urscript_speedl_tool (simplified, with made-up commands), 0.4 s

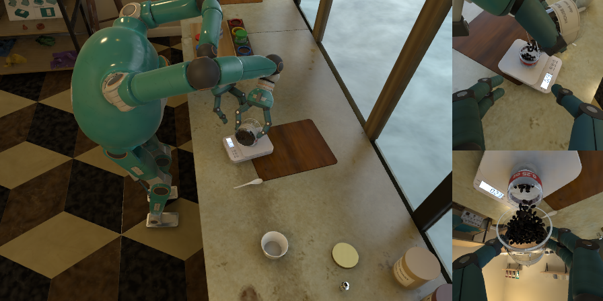R 92 856 780, -31 70 -64, 91 3 -41, 62, tips 0 -43 145, 12 37 146, -12 36 146. L 40 875 882, 42 78 -46, -73 0 -68, 78, tips 0 48 146, 12 -47 146, -12 -46 146. Base. Camera 983, 1 78 63, 100 -1 0

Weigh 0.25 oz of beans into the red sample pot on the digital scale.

right: speedl(in_tool([-0.003, -0.002, 0.015, -0.02, 0.29, 0.01]), a=5)
right: rq_move(158)
right: set_thumb([0.000, 0.000, 0.000])
right: set_index([0.000, 0.000, 0.000])
right: set_middle([0.000, 0.000, 0.000])
left: speedl(in_tool([0.000, 0.000, 0.000, 0.00, 0.00, 0.00]), a=5)
left: rq_move(97)
left: set_thumb([0.000, 0.000, 0.000])
left: set_index([0.000, 0.000, 0.000])
left: set_middle([0.000, 0.000, 0.000])
set_base([0.000, 0.000, 0.000])
